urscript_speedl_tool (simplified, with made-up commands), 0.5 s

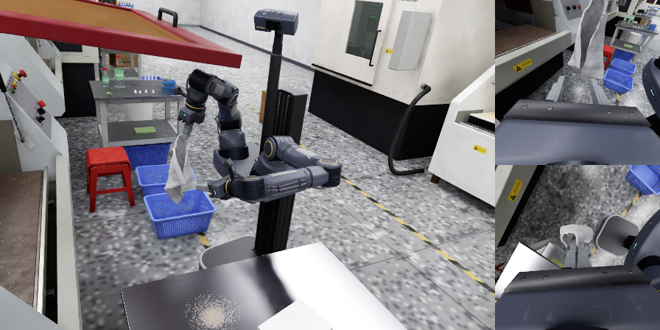R -185 512 1291, -24 97 11, 41 0 91, 2. L -95 644 1166, -75 32 58, 62 0 79, 48. Camera 1686, 4 43 90, 100 -9 0

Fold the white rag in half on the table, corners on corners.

right: speedl(in_tool([0.000, 0.000, 0.000, 0.00, 0.00, 0.00]), a=5)
right: rq_move(255)
left: speedl(in_tool([0.000, 0.000, 0.000, 0.00, 0.00, 0.00]), a=5)
left: rq_move(144)
